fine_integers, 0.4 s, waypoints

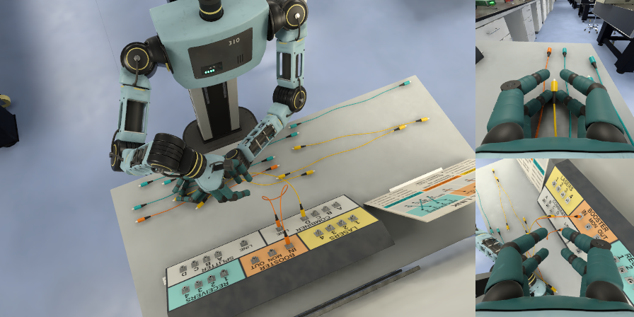R 523 -105 298, 36 61 -70, 86 -51 0, 20, tips 19 -18 131, 19 18 131, -19 18 131, -19 -18 131. L 391 -275 30, 4 -94 -33, -100 -5 0, 14, tips 19 15 131, 19 -15 131, -19 -11 130, -19 9 130. Base. Camera 767 -188 1075, -37 12 -92, 37 93 -3
52339,-10507,29820,-22533,-12829,-9357,1965,1857,-1775,13113,1857,1809,13119,-1857,1780,13064,-1857,-1794,13078,39104,-27478,3019,14900,-14242,10608,1353,1857,1494,13137,1857,-1479,13088,-1857,-1075,12968,-1857,935,12951,0,0,0

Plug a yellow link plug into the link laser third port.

52332,-10492,29818,-22534,-12832,-9355,1949,1857,-1725,13110,1857,1761,13114,-1857,1786,13059,-1857,-1750,13101,39130,-27517,2750,14913,-14242,10596,1383,1857,1508,13142,1857,-1505,13096,-2057,-446,12697,-2007,242,12639,3,0,2
